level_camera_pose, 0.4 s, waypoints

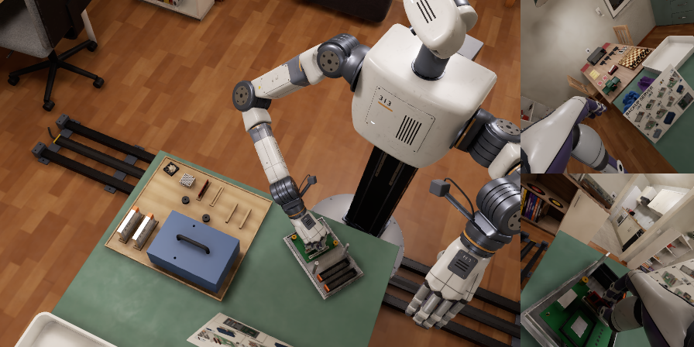R 209 1437 605, 12 98 -17, 69 -20 -70, 0, tips 19 42 123, 22 56 126, 8 53 124, -10 43 56, -22 42 51. L 336 884 285, 0 100 0, 62 0 79, 96, tips 15 12 123, 21 -106 124, 4 -106 125, -13 -107 122, -28 -104 102. Base. Camera 1487, 2 86 51, 100 -3 0
R552859401512598483569480430000t500500500i500500500m500500500r500500500l500500500 L584721321500600500562500579096t500500500i500500500m500500500r500500500l500500500 B500500500

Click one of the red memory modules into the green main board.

R552861401t500529484i498481491m497487493r499499501
